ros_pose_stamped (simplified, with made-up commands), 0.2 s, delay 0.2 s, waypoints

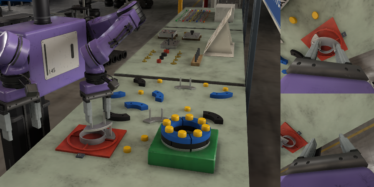R 350 -422 181, 0 0 -100, -16 -99 0, 76. L 391 -146 113, 0 0 -100, -48 -88 0, 55. Base. Camera 1011 -991 595, -45 82 -36, 88 48 0
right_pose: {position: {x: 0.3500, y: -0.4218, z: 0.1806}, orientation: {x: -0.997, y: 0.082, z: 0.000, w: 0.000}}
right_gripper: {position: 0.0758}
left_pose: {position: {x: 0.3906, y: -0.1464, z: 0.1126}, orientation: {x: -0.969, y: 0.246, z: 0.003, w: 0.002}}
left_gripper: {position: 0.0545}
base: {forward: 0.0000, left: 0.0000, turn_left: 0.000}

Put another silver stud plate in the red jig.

right_pose: {position: {x: 0.3495, y: -0.4212, z: 0.1812}, orientation: {x: -0.997, y: 0.081, z: -0.003, w: 0.000}}
left_pose: {position: {x: 0.3980, y: -0.1533, z: 0.0797}, orientation: {x: -0.963, y: 0.268, z: -0.001, w: 0.000}}
left_gripper: {position: 0.0446}
base: {forward: 0.0008, left: 0.0000, turn_left: -0.001}
